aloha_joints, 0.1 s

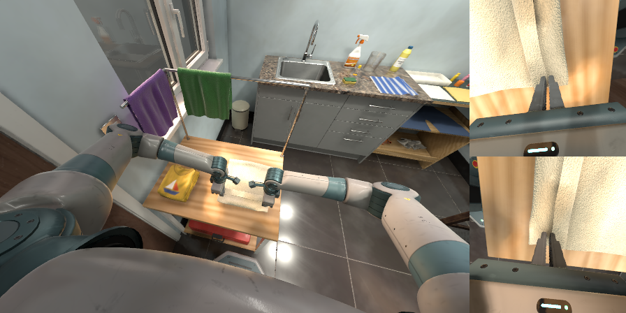R joints 55 23 -98 100 53 -76 -6, 467 -56 823, 0 0 -100, 100 0 0, 7. L joints 62 36 -108 106 56 -66 -9, 467 176 823, 0 0 -100, -100 0 0, 7. Torso joints 902. Base. Head 14 52. Camera 130 19 1620, 59 15 -79, 24 -97 0
[1.083, 0.630, -1.879, 1.848, 0.969, -1.154, -0.150, 0.06, 0.966, 0.400, -1.711, 1.747, 0.933, -1.325, -0.105, 0.06, 0.902, 0.000, 0.000, 0.000, 0.246, 0.907]

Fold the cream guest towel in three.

[1.059, 0.633, -1.885, 1.909, 0.923, -1.181, -0.087, 0.07, 0.945, 0.425, -1.725, 1.819, 0.896, -1.343, -0.054, 0.07, 0.902, 0.000, 0.000, 0.000, 0.249, 0.907]
